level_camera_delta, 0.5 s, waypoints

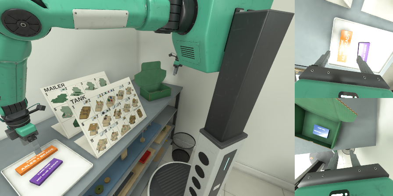R 264 347 1212, -13 99 8, 46 -1 89, 37. L -482 456 421, 0 100 -1, 89 0 -46, 88. Base. Camera 547, 1 45 89, 100 -3 0

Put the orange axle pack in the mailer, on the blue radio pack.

R499500500500500500500 L499530500500500500497 B500500500
